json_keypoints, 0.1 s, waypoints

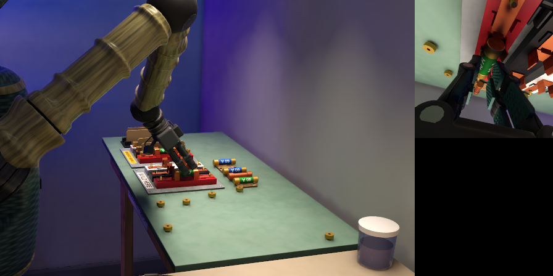R 679 175 69, 57 -8 -81, 13 99 -1, 20. Base. Camera -19 -1398 621, 42 87 -26, 90 -43 3
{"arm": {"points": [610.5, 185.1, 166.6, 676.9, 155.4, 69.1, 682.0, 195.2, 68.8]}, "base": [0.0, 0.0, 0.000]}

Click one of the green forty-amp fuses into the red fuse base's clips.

{"arm": {"points": [609.7, 184.3, 163.0, 677.9, 165.4, 65.5, 680.2, 185.3, 65.4]}, "base": [0.0, 0.0, -0.001]}
